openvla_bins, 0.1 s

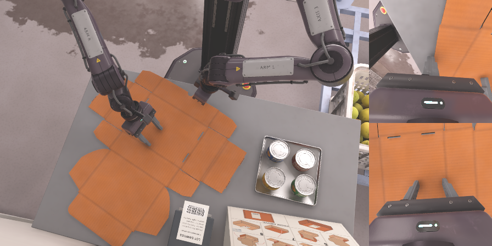R -109 41 1168, 42 56 71, -55 78 -29, 60. L 64 -97 1220, -15 24 96, -55 79 -28, 0. Base. Camera 1119, -2 -36 -93

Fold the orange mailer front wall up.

128 128 128 128 128 128 139 127 127 120 128 128 128 0 128 128 128
